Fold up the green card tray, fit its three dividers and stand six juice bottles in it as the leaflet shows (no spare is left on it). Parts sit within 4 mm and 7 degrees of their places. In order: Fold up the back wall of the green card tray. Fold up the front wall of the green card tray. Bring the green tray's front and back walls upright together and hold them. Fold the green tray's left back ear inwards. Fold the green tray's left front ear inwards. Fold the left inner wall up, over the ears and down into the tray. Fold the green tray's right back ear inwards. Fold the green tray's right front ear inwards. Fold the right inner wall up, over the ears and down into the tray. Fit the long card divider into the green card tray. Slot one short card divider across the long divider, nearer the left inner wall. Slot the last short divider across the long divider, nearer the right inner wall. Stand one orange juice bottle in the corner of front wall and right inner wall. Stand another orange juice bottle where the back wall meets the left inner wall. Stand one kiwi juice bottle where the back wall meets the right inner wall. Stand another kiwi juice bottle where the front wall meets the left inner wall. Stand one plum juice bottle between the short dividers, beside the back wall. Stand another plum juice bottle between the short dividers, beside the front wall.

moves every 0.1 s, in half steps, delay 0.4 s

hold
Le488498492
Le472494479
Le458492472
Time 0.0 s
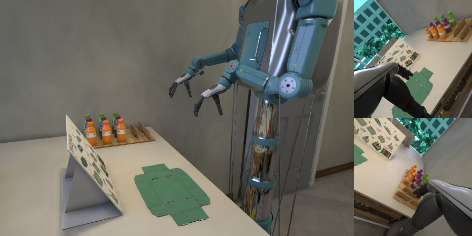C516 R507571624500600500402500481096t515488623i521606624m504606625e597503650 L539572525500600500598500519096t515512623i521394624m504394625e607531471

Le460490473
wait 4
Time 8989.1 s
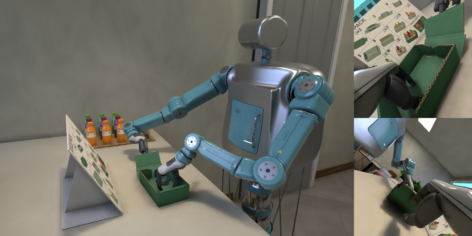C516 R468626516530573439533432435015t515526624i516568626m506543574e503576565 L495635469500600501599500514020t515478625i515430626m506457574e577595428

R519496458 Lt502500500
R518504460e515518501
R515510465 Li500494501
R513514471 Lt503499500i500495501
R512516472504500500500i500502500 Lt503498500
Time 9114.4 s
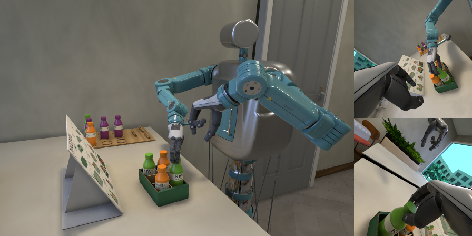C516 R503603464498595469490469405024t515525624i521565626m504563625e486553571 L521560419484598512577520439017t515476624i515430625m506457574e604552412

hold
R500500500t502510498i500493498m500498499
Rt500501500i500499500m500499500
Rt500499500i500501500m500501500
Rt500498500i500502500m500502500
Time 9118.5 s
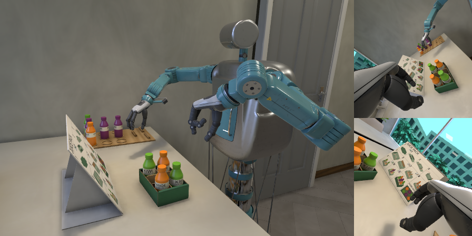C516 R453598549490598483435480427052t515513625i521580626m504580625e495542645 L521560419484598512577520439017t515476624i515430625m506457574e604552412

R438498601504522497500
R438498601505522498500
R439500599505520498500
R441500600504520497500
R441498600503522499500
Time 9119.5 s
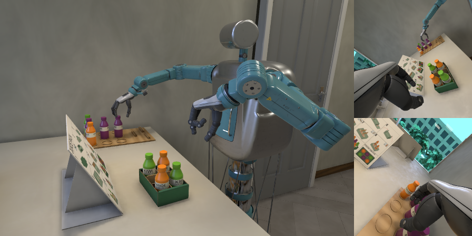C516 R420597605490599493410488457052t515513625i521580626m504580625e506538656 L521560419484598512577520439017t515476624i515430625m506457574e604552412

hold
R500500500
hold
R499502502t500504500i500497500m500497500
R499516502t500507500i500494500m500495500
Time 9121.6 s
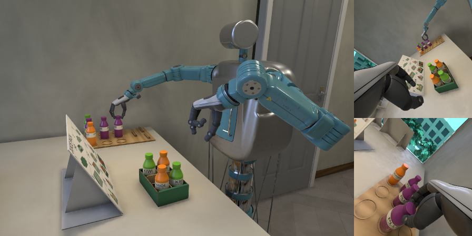C516 R411605619490599497406490466027t515522624i521566625m504562626e503540653 L521560419485598512577520439017t515476624i515430625m506457574e604552412

hold
Ri499490498
hold
R500496500
R502484496
R504472491
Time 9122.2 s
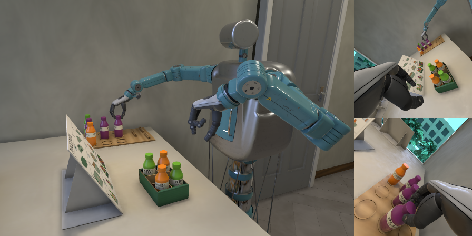C516 R411605619491600497406490466024t515524624i522565625m504562625e503540653 L521560419485598512577520439017t515476624i515430625m506457574e604552412

R513470475500496500500
R523474454500490500500t501515497i499489497
R536476429500486500500t501517496i499488496m500495498
R544476408500482500500t502519495i499487496m500494498
R548474399500482500500
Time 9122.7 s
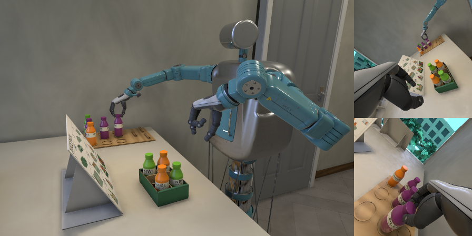C516 R411602618490599497406490466024t515524624i521565626m504561625e503539654 L521560419485598512577520439017t515476624i515430625m506457574e604552412

R549472397498480499500
R550472400498480499500e483486485
R548474399500480500500e480488481
R548474399500482500500e478494478
R550476400498482499500e472496470
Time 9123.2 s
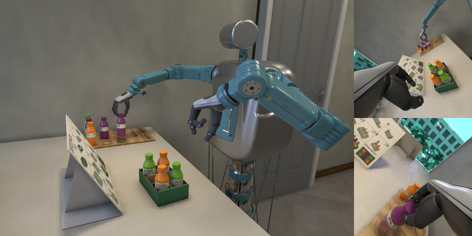C516 R422595596491599496412490453024t515524624i521565626m504561625e504538654 L521560419485598512577520439017t515476624i515430625m506457574e604552412

R550474400498480499500e470492467
R549474397500480500500e466490461
R549472397500480500500
R548472399500480500500
R550474400498480499500
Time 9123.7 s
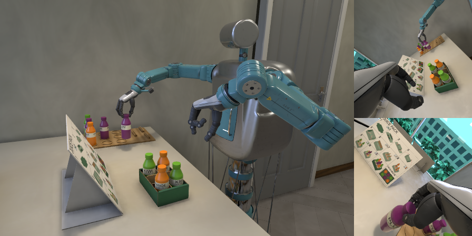C516 R435589570491599494422489439024t515524624i521565626m504561625e499535649 L521560419485598512577520439017t515476624i515430625m506457574e604552412

R548474399498480499500
R548474399500480500500e465482431
R548472399500482500500e468478426
R550472400500482500500e472480419
R548472399498480499500t501519495m501495498e476486419
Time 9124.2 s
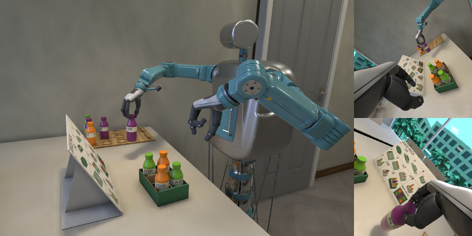C516 R446583546493599492433489427024t515524624i521565626m504561625e489533637 L521560419485598512577520439017t515476624i515430625m506457574e604552412

R548474399498480499500e480486414
R548474399500480500500e485488410
R548474399500480500500e491484406
R550476400500478500500
R550482400497480501500
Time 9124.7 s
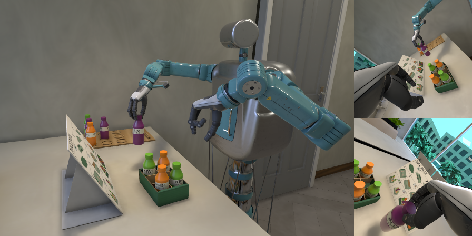C516 R460575516495599491448490415024t515524624i521565626m504561625e481529617 L521560419485598512577520439017t515476624i515430625m506457574e604552412

R548488399497482501500
R546496404499484502500
R544504412500484500500e518500415
R534522432498488499500
R522538451497492501500
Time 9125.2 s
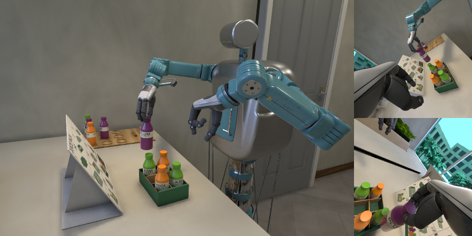C516 R473570490496599490464490407024t515524624i521565626m504561625e479526592 L521560419485598512577520439017t515476624i515430625m506457574e604552412

R515546470499494502500
R509542482
R504526491
hold
hold
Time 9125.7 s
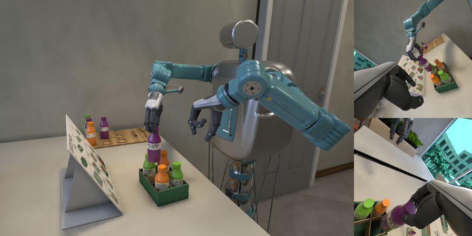C516 R482574472498599490474490404024t515524624i521565626m504561625e483529573 L521560419485598512577520439017t515476624i515430625m506457574e604552412

hold
R499508502500500496500
R497522501502500492500
R497538501
R500548500
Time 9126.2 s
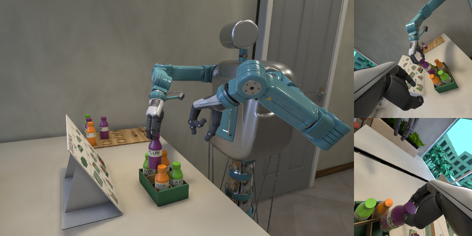C516 R483580469497599490476490404024t515524624i521565626m504561625e484532570 L521560419484598512577520439017t515476624i515430625m506457574e604552412

R502546501e501520498
R502540501501500498500e502516496
R499538502e502518496
R500542500e504522497
R500550500
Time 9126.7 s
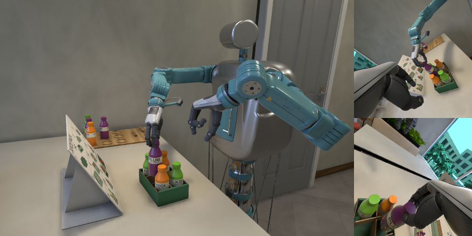C516 R483589470501600491475491403024t515524624i521565626m504561625e484537570 L521560419485598512577520439017t515476624i515430625m506457574e604552412

R500552500
R499546502
R500530500
R500514500
hold
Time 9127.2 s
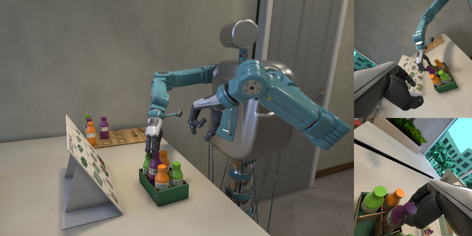C516 R483599470501600491475492403024t515524624i521565626m504561625e485542569 L521560419484598512577520439017t515476624i515430625m506457574e604552412

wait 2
R500500500t500510498i500493498m500498499
Rt500499500i500499500m500499500
Ri500501500m500501500
Rt500499500i500502500m500502500
Rt500499500i500503500m500503500
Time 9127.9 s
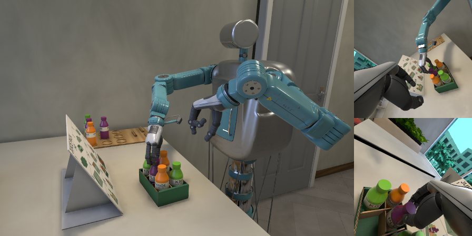C516 R483606470501600491475492403024t515524624i521565626m504561625e485547569 L521560419484598512577520439017t515476624i515430625m506457574e604552412

Rt500498500i500503500m500503500
Rt500492500i500509500m500512500
Rt500489500i500513500m500514500
Rt500492500i500510500m500514500
Rt500498500
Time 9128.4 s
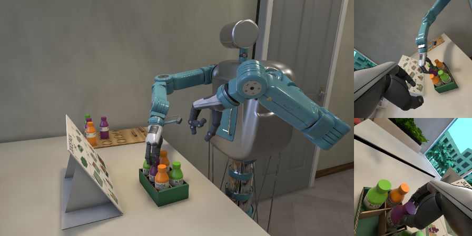C516 R483606470501600491475492403028t515522624i521567626m504563625e485547569 L521560419484598512577520439017t515476624i515430625m506457574e604552412

hold
hold
hold
hold
R500490500
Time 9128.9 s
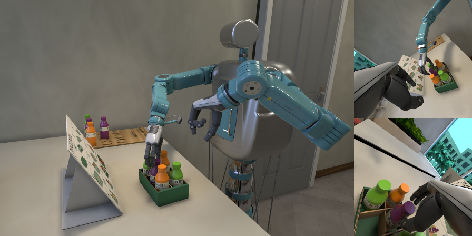C516 R483606470501600491475492403052t515512624i521580626m504579626e485547569 L521560419485598512577520439017t515476624i515430625m506457574e604552412

R500470500
R494460508
R487468521499504502500
R472480542499512502500e482480540
R459490564499516502500
R447496583499520502500
R442500594499524502500
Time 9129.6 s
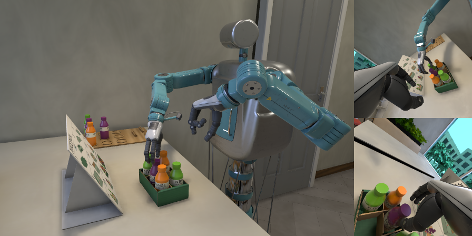C516 R482602470501600491475492403051t515514624i521580626m504580626e484544570 L521560419484598512577520439017t515476624i515430625m506457574e604552412

R437500598499524502500e487496592
R437500598499524502500e493490590
R437498598499524502500
R437500598502524501500
R437500598501524503500
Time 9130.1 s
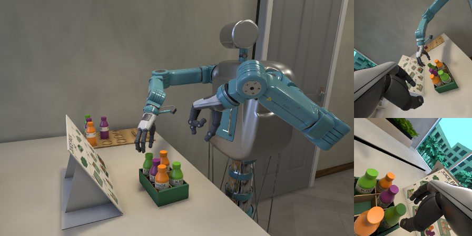C516 R471599488497599490461490409051t515514624i521580626m504580626e480542587 L521560419484598512576520439017t515476624i515430625m506457574e604552412

R437500598499526502500
R437500598499526502500
R435498597499524502500e518492567
R438498597499524502500e520492562
R437498598501526503500e522492558
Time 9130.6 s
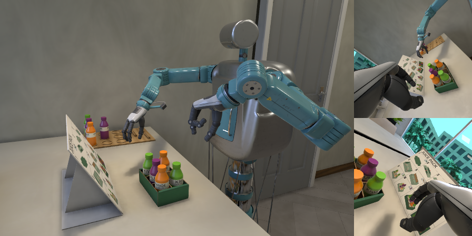C516 R454598514493599490442488419051t515514624i521580626m504580626e480541610 L521560419484598512577520439017t515476624i515430625m506457574e604552412

R437500598501524503500e524498555
R435500597498524504500e521496547
R435500597498526504500
R437498598499526502500
R437498598499524502500
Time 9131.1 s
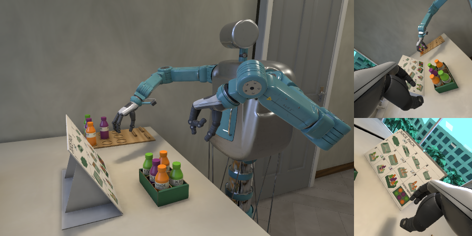C516 R440598537490599491427486433051t515514624i521580626m504580626e485540628 L521560419484598512577520439017t515476624i515430625m506457574e604552412

R437498598501524503500
R438500597500524504500
R435500597498526504500e509496513
R435500597499526502500e505494507
R437498598501524503500e501496503
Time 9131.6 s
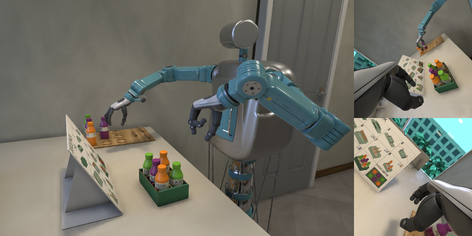C516 R421598565486599492413484453051t515514624i521580626m504580626e491540639 L521560419484598512577520439017t515476624i515430625m506457574e604552412

R438498597500524504500
R439498595498524504500
R446498580498522504500
R461500561501516503500
R477500538501510503500
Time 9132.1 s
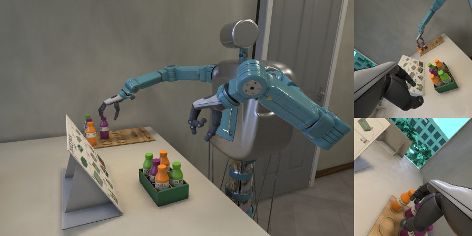C516 R405598591482598496405482474051t515514624i521580626m504580626e493539642 L521560419484598512577520439017t515476624i515430625m506457574e604552412

R490500515
hold
hold
R500500500
R500502500t500504500i500497500m500497500
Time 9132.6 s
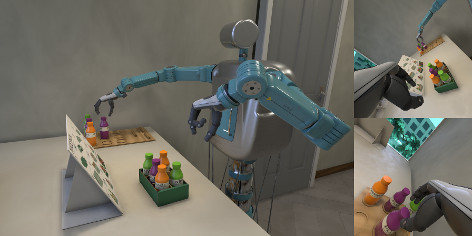C516 R393597609480598498403480489051t515514624i521580626m504580626e492540641 L521560419485598512577520439017t515476624i515430625m506457574e604552412

R497514501t500507500i500495500m500495500
R498530499i500494500m500495500
R498538499t500505500i500494500m500495500
R499534502t500504500i500493500m500495500
R500520500t500504500i500493500m500495500
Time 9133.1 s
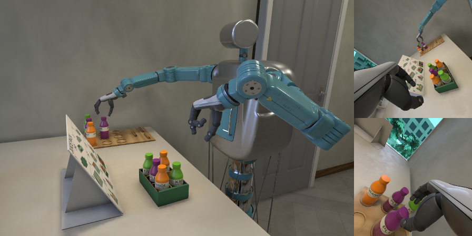C516 R392598610479598498403479490049t515515624i521579626m504579626e492541640 L521560419484598512577520439017t515476624i515430625m506457574e604552412

Rt500504500i500493500m500494500
Rt500504500i500493500m500494500
Rt500499500i500498500m500494500
Rt500499500m500494500
Ri500499499m500494500
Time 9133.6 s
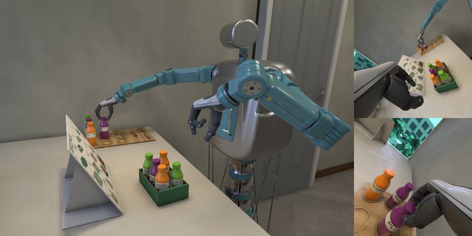C516 R392605610479598498403479490032t515523624i521568626m504571626e491544639 L521560419485598512577520439017t515476624i515430625m506457574e604552412

Rm500494500
Rt500505499i500495499m500499499
Rt501513497i500491498m500498498
Rt501520495i499487496m500496497
Rt501518496i499488497
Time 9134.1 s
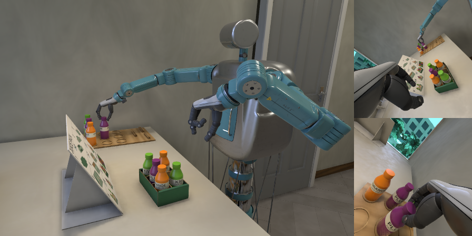C516 R392605610479598498403479490028t515522625i521566626m504563626e491544639 L521560419484598512577520439017t515476624i515430625m506457574e604552412

Rt501513497i499490497m500497499
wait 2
R501484498
R506472492
R519468476500496500500t502514497i500489497m501496499
R535474457500490500500i500490497m501497499e509482518
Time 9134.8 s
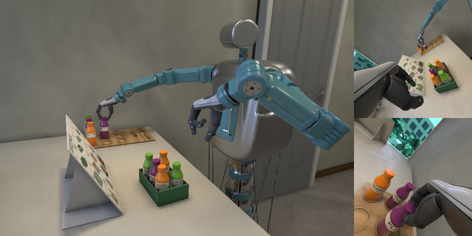C516 R392605610479598498403479490025t515524624i521565626m504562625e491544639 L521560419485598512577520439017t515476624i515430625m506457574e604552412

R550476436500484500500t502515497i500489497m501496499e513482522
R564476418500482500500t502517496i499488496m500496498e512486520
R572474411499480497500t502519495i499487496m500495498
R572472411498480499500
R572474411500480500500
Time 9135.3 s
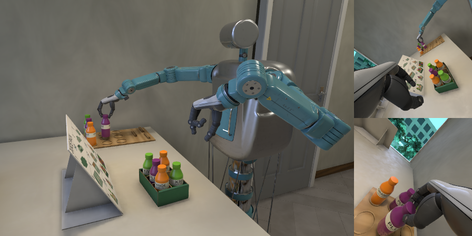C516 R397599604479598497403479486025t515524624i522565626m504562625e493541642 L521560419485598512577520439017t515476624i515430625m506457574e604552412

R570474410500480500500
R570474410499478497500
R570474410499478497500e488488485
R573474409500480500500e485486481
R573474409500480500500
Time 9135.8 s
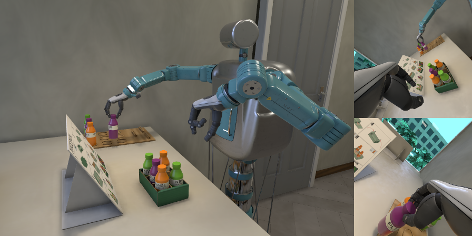C516 R415593581480598494407479469024t515524624i522564626m504562625e495539645 L521560419485598512577520439017t515476624i515430625m506457574e604552412

R572476411501480498500
R570474410498480499500
R570474410498480499500
R572474411500480500500e472486453
R572474411500480500500e471482445
